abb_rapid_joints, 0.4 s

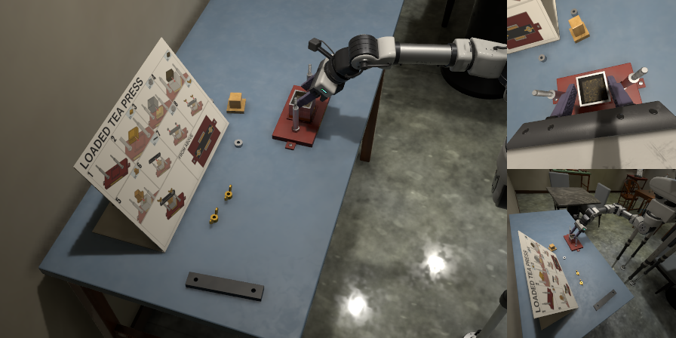R joints 81 87 -86 111 -106 57 22, 800 -175 86, 63 12 -77, 20 -98 0, 58. Torso joints 568. Base. Camera 315 787 1127, 35 -51 -78, -86 -51 -6
MoveAbsJ [81.0,86.5,-86.1,110.9,-105.6,57.4,21.8], vmax, fine, tool0;
g_MoveTo 57.9;
Set_torso [567.6];
Set_base [0.0,0.0,0.0];

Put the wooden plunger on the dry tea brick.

MoveAbsJ [79.6,88.1,-84.0,109.0,-102.5,58.6,19.9], vmax, fine, tool0;
